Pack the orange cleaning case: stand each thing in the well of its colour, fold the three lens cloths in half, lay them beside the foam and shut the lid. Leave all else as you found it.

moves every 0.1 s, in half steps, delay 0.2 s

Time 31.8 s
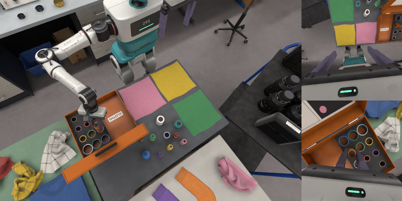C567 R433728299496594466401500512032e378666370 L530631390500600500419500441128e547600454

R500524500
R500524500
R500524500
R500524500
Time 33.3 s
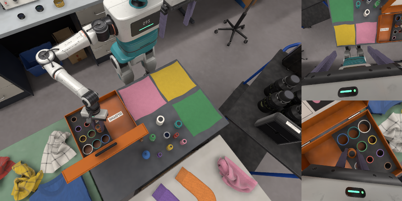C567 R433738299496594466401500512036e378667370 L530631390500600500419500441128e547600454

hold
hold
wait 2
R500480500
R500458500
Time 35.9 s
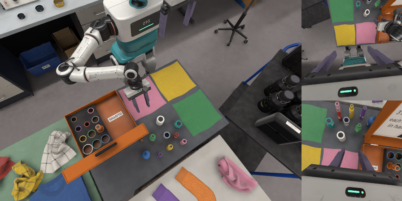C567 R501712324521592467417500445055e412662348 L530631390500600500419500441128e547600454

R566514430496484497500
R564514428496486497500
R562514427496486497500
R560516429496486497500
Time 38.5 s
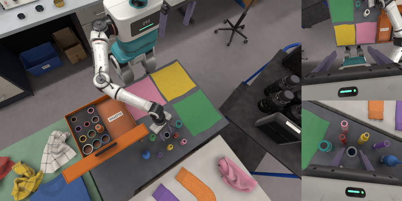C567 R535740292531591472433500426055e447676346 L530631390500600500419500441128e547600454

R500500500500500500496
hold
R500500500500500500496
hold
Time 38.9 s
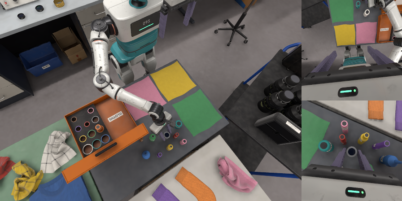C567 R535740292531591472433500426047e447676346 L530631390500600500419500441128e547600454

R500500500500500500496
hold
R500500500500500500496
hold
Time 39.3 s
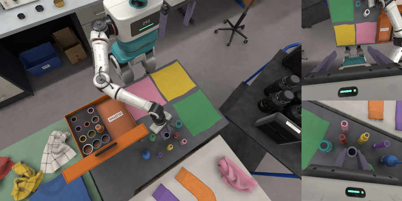C567 R535740292531591472433500426040e447676346 L530631390500600500419500441128e547600454

R500500500500500500496
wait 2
R500478500e498482498
R500456500
R500436500
R498424500 L500500500
R491414507500502500500
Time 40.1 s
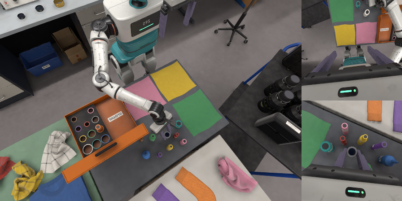C567 R535736292531591472433500426039e447673345 L530631390500600500419500441128e547600454

R481416520500504500500
R462442543500510500500
R443472563500516500500
R432490572502520500500
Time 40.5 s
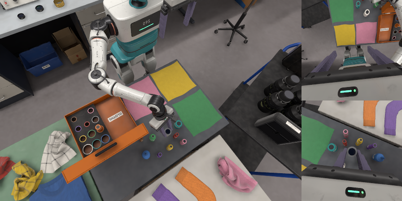C567 R532716295531590471431500428039e440664344 L530631390500600500419500441128e547600454

R430496574502520500500
R432498574502520500500
R430498572502520502500
R423498565502522502500
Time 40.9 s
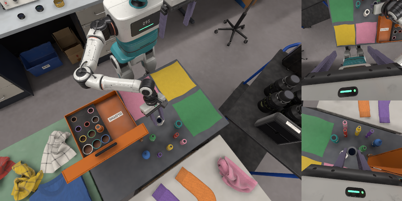C567 R517714310527590466421500438039e424663345 L530631390500600500419500441128e547600454

R416498556502522500500
R408498540502524500500e433494521
R402498526504526503500e430494525
R398500509504524503500e425500533
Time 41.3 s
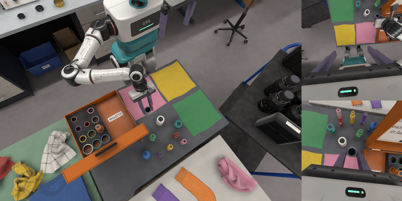C567 R503713323522590462414500450039e413663348 L530631390500600500419500441128e547600454

R398502495502524500500e420504540
R397502487500524500500
R398502481500524502500
R398502479502524502500
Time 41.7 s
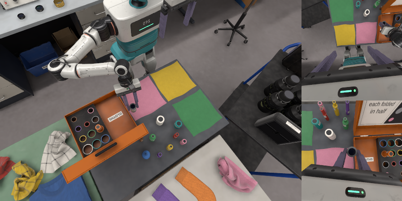C567 R481713325515591460406501467039e397663355 L530631390500600500419500441128e547600454

R400500479502524500500
R400500479500524500500
R400500479498524502500
R400500481500524502500
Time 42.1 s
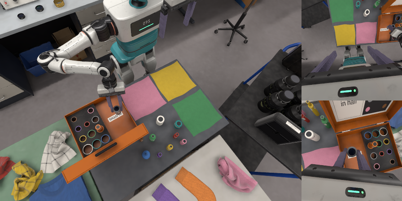C567 R456713321506591459401501487039e378665370 L530631390500600500419500441128e547600454

R400504481500524502500
R404514481500522500500
R415526483500518500500e469506548
R447546489500512502500e480506532
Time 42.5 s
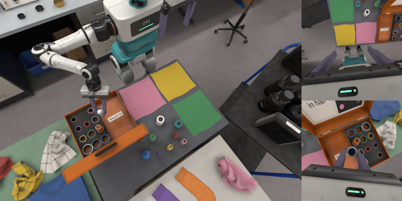C567 R433714316498591458400500504039e369666383 L530631390500600500419500441128e547600454

R478560495e490502515
R496558499e495498507
R500544502e496498503
R500524502e498500502
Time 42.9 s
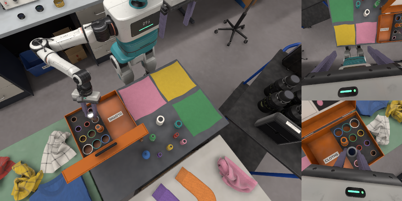C567 R423723314495591458401500512039e367666387 L530631390500600500419500441128e546600454

Re498500500
hold
hold
hold
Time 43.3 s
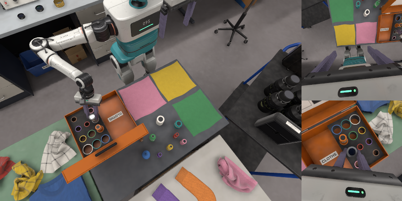C567 R423729314495591458401500512039e366666387 L530631390500600500419500441128e547600454

R502506500
R502512502
R502518502
R500522500
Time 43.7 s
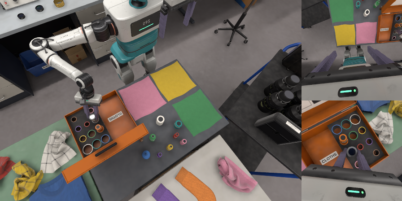C567 R424730315495591458401500512039e367666387 L530631390500600500419500441128e547600454

R500524500
R500524500
R500524500
R500522500
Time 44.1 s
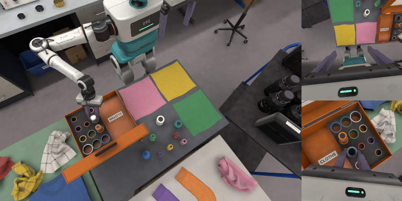C567 R424735315495591458401499512039e367666387 L530631390500600500419500441128e547600454

R500514500
hold
hold
R500500502500500498510
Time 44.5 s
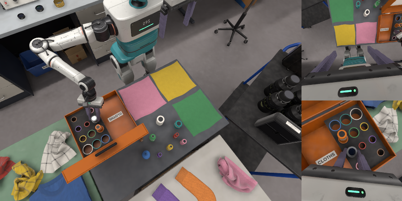C567 R424738315495591458401500512039e367666386 L530631390500600500419500441128e547600454

R500500502500500498508
hold
hold
hold
hold
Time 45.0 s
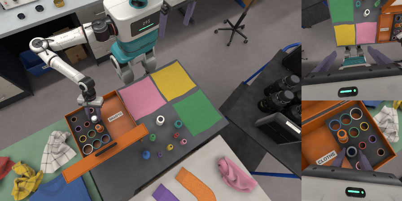C567 R424738315495591458401500512048e367666387 L530631390500600500419500441128e547600454

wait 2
R500480498
R500458498
R500438500
R504428503
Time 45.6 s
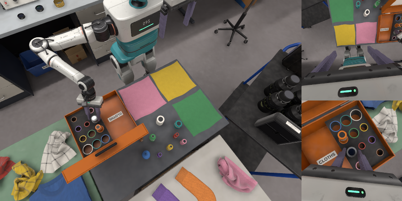C567 R424735315495591458401500512047e367666387 L530631390500600500419500441128e547600454

R524426505500496500500
R550432506498490500500
R575456512496484499500
R593480516496478499500
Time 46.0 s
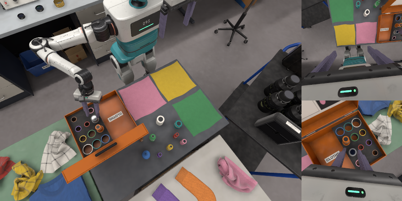C567 R429718316497590457400501508047e368666385 L530631390500600500419500441128e547600454

R599490517496476499500
R601492517496478499500
R601492517496478499500
R603490517494476499500e554492442 Le500498500
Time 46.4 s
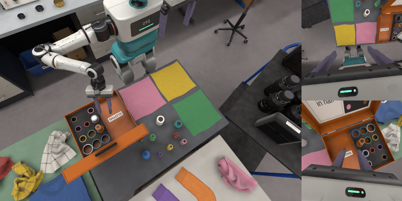C567 R450715319505589454400501491047e376666373 L530631390500600500419500441128e547600454

R602490519494476497500
R600490519496476497500
R601492517496476499500
R601490513494478497503
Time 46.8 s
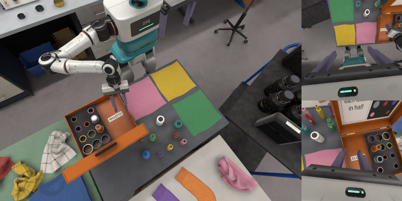C567 R470713323513587453403501476047e385664363 L530631390500600500419500441128e547600454

R600494505494478497500
R600498493496480497500e573490465
R596502472496482497500
R591502455494484497500
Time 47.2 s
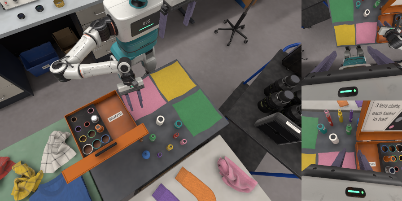C567 R495711324522585453409500458048e406663351 L530631390500600500419500441128e547600454

R578508442494490497500
R568510428495492495500
R561514421495494495500
R557512419495496495500
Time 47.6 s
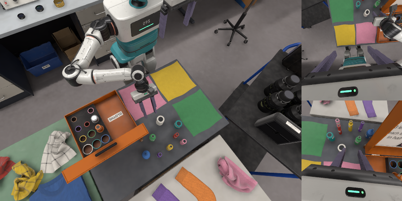C567 R511713314527584452413500451050e417663347 L530631390500600500419500441128e547600454

R557514419494496497500
R557512417492496497500e555506495
R555514416495496495500e557506497
R553516420495496495500e559510500
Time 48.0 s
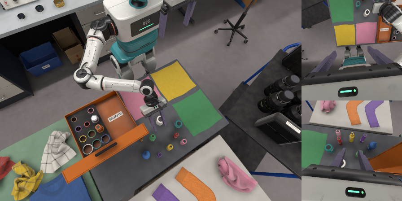C567 R524716297530582451415500448050e428666345 L530631390500600500419500441128e547600454

R543526433
R533536448496498497500
R521540464
R509538479
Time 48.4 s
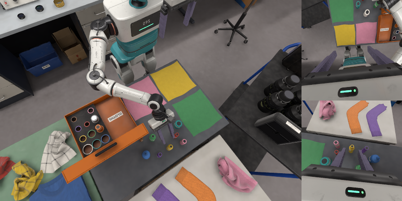C567 R535720281533580449416500446050e442667344 L530631390500600500419500441128e547600454

R501522490
hold
hold
hold
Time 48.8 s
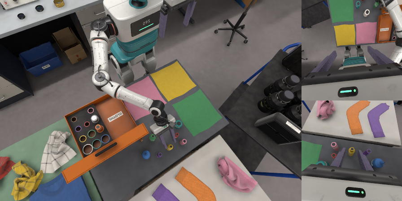C567 R537727277534579449416500445050e447671345 L530631390500600500419500441128e547600454

hold
R503518494
R508536489
R510546487
R510546487
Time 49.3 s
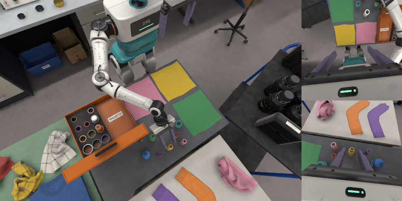C567 R537728277534579449416500445050e447672345 L530631390500600500419500441128e547600454

R506540489
R505530491
R503516494
hold
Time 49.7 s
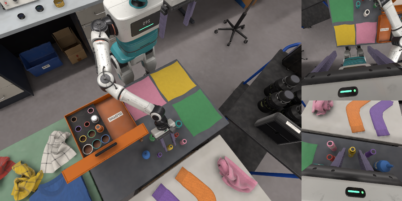C567 R539738274534579449416500445050e452676346 L530631390500600500419500441128e547600454

hold
R498498500500500500496
hold
R500500500
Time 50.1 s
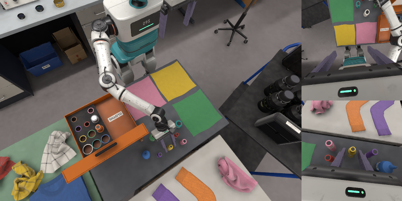C567 R540740274534579449416500445050e453677347 L530631390500600500419500441128e547600454

R502500500500500500496
hold
R500500500500500500496
hold
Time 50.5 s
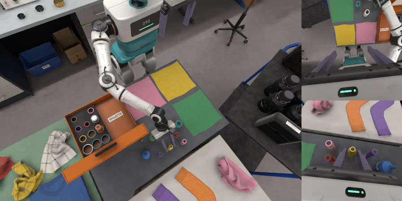C567 R540740274534579449416500445043e453677347 L530631390500600500419500441128e547600454

R500500500500500500496
R500500500
R500500500500500500496
hold
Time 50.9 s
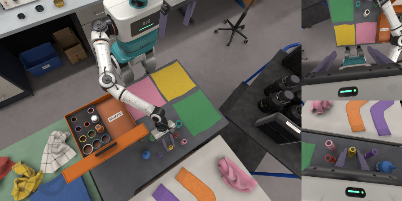C567 R540740274534579449416500445035e453677347 L530631390500600500419500441128e547600454

R500500500500500500496
hold
R500500500500500500496
hold
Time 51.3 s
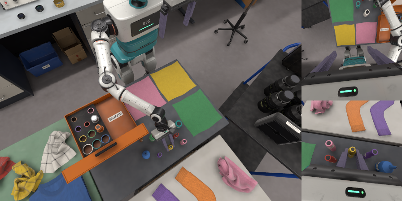C567 R540740274534579449416500445029e453677347 L530631390500600500419500441128e547600454

hold
R500480500
R500458500
R500436500
R500424502
R495416505500502500500
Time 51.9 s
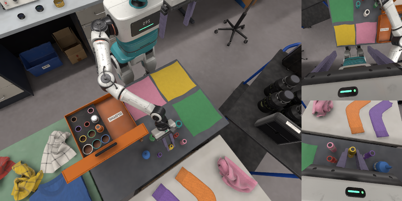C567 R539734274534579449416500445029e452675346 L530631390500600500419500441128e547600454

R488414513500504500500
R471436539500510500500
R452464562500516500500
R440486573500518500500
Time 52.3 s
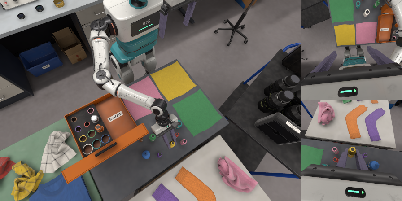C567 R538715276533579448415500447029e450668345 L530631390500600500419500441128e547600454

R437494579502520500500e438488498
R437498579502520502500e452486500
R437498579502520502500e455490502
R437500581502520500500e463492503
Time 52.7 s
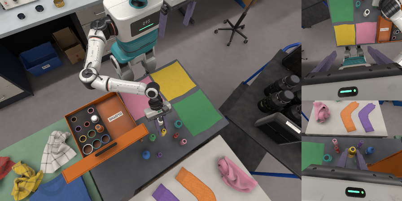C567 R525712292526578443409501460029e435664344 L530631390500600500419500441128e547600454

R435500578502522500500
R430498572502524502500
R421500562502526502500
R410500543502530500500
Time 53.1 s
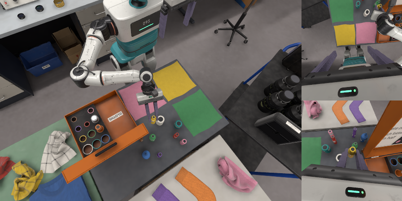C567 R511711309517578440403501474029e426663345 L530631390500600500419500441128e547600454

R400502521502534500500
R398504497502536502500
R400504479502536502500
R401504467502536500500
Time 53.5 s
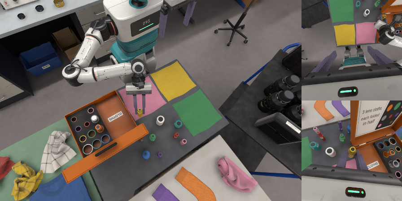C567 R488711317500578438400501500029e414663347 L530631390500600500419500441128e547600454

R402502459500536500500e449498520
R403502457500534502500
R404502459500534502500
R406502460500534500500
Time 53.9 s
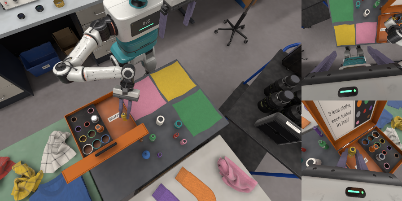C567 R467711308484579441404500527029e403663352 L530631390500600500419500441128e547600455

R406502460500536500500
R404502459500536502500
R406500462500534502500
R406500462498534500500
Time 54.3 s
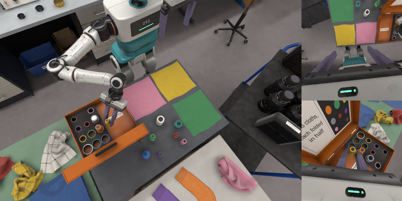C567 R448712301470579447413500548029e396664355 L530631390500600500419500441128e547600455

R406502462498534500500
R408502462500532500500
R410502462500532502500
R414514465498530502500e495498505
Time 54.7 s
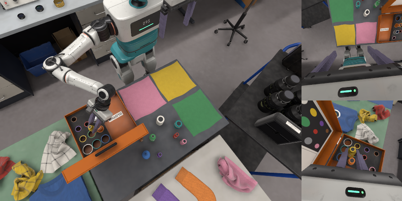C567 R427712292458579456428500569029e391665358 L530631390500600500419500441128e547600455

R426528468498526500500e497500504
R452548480500516500500e498508502
R481562491500506500500e500512498
R496556499e500508500
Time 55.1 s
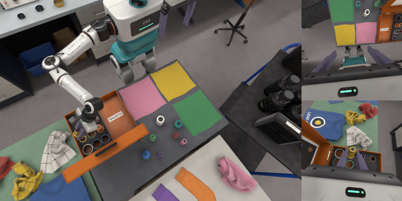C567 R410717285449579466444500583029e390665360 L530631390500600500419500441128e547599455

R500542500
R502524500
R502508500
hold
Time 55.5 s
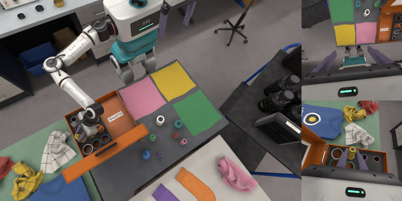C567 R408728285449579467445500584029e390667360 L530631390500600500419500441128e547599455

hold
R500506500
R500514500
R500520502
R500522500
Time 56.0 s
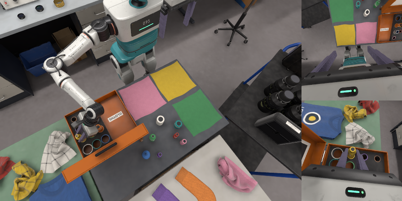C567 R409729285449579466445500584029e390668359 L530631390500600500419500441128e547599455

R500524500
R500524500
R500524500
R500520500
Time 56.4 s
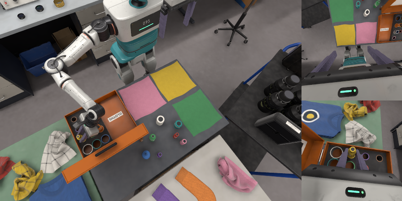C567 R409733285449579467445500584029e390669359 L530631390500600500419500441128e547599455

R500512500
hold
hold
R502502500500500500510
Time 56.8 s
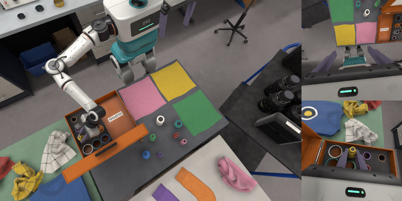C567 R408738285449579466445500584029e391670359 L530631390500600500419500441128e547599455

R502502500500500500508
hold
hold
hold
hold
